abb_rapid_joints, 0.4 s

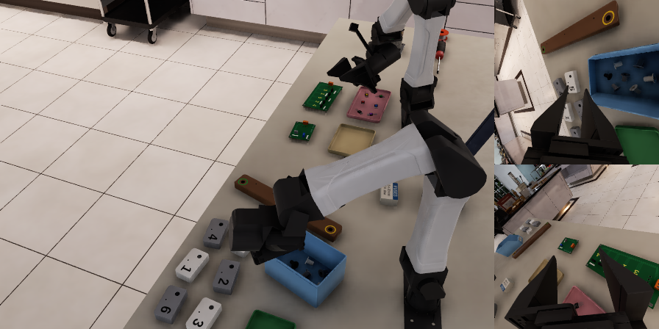R joints -61 2 143 60 23 82, 295 -366 114, 73 59 -35, 51 -81 -30, 75. L joints -19 0 114 56 50 21, 343 268 125, 33 -56 -76, -47 60 -65, 28. Camera 236 941 889, 20 -73 -65, -97 -22 -5
T_ROB_R: MoveAbsJ [-61.1,2.1,143.0,59.9,23.0,81.7], vmax, fine, tool0;
T_ROB_R: g_MoveTo 75.0;
T_ROB_L: MoveAbsJ [-18.6,-0.5,114.4,56.4,50.4,21.0], vmax, fine, tool0;
T_ROB_L: g_MoveTo 28.0;

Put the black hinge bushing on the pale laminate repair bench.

T_ROB_L: MoveAbsJ [-10.8,4.8,106.7,65.6,59.0,-1.9], vmax, fine, tool0;
